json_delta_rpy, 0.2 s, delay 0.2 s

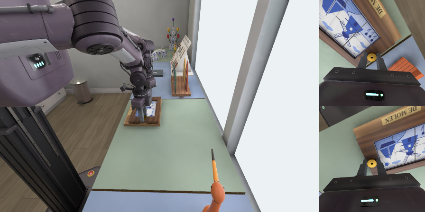R 369 152 46, 0 0 -100, 26 97 0, 26. L 369 362 45, 0 0 -100, -70 72 0, 26. Base. Camera 494 -423 482, -6 84 -54, 100 5 -4

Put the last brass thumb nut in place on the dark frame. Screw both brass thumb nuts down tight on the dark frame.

{"right": {"position": {"x": 0.3, "y": 0.7, "z": -0.1}, "rotation": {"roll": 0.4, "pitch": 0.0, "yaw": -19.7}, "grip": 0.16}, "left": {"position": {"x": 0.2, "y": -0.3, "z": 0.0}, "rotation": {"roll": -0.1, "pitch": 0.0, "yaw": -23.5}, "grip": 0.16}}
